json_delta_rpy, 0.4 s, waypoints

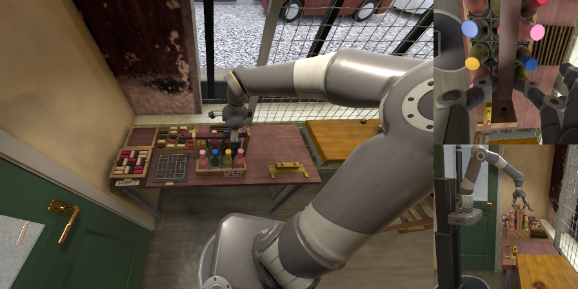R 492 188 1108, 10 2 -100, 97 21 10, 17, tips 0 -22 175, 30 95 176, 0 18 177, -30 106 171. Base. Camera 13 170 1663, 59 11 -80, 18 -98 0

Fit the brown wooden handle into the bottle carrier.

{"arm": {"position": {"x": 2.0, "y": -10.2, "z": 0.3}, "grip": 0.02, "thumb": {"thumb_x": 0.0, "thumb_y": 33.7, "thumb_z": -17.2}, "index": {"index_x": 0.0, "index_y": -0.6, "index_z": 0.4}, "middle": {"middle_x": 0.0, "middle_y": -48.7, "middle_z": -31.5}, "ring": {"ring_x": 0.0, "ring_y": -8.0, "ring_z": 3.9}}}
